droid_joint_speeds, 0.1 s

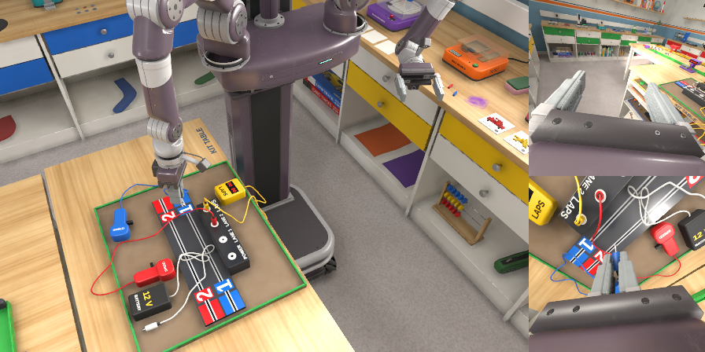R joints 50 29 45 101 2 0 70, 261 -431 167, 5 -6 -100, 85 -52 8, 12. L joints 78 77 2 129 -102 -80 152, 306 305 271, 88 -46 -7, -46 -89 -2, 94. Torso joints 847. Base. Camera 1043 -536 1034, -62 29 -73, 44 90 -2

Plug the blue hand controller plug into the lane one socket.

[-0.36, -0.31, 0.53, 0.30, -0.15, -1.40, 0.06, 1.00, 0.00, 0.00, 0.00, 0.00, 0.00, 0.00, 0.01, 0.00, 0.000, 0.000, 0.000, 0.00]
